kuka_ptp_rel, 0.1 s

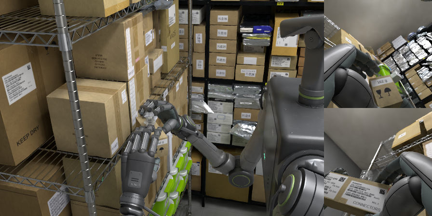R joints 11 13 130 109 -37 -54, 497 -98 1282, 41 91 0, 1 0 100, 62, tips 17 13 148, 25 93 150, 4 93 149, -15 94 144, -33 89 130. L joints 20 3 120 119 -61 -51, 453 25 1286, -7 -100 -1, 3 0 -100, 86, tips 18 -3 148, 24 -107 150, 5 -107 149, -14 -108 145, -32 -109 128. Torso joints 827. Camera 253 832 1821, 19 -87 -44, -98 -20 -3

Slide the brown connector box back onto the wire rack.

R: PTP_REL {A1 -0.78, A2 1.06, A3 0.64, A4 0.07, A5 1.62, A6 -0.56}
R: GRIP(47.3)
L: PTP_REL {A1 -0.13, A2 1.64, A3 -0.10, A4 1.81, A5 0.51, A6 -0.74}
L: GRIP(86.8)
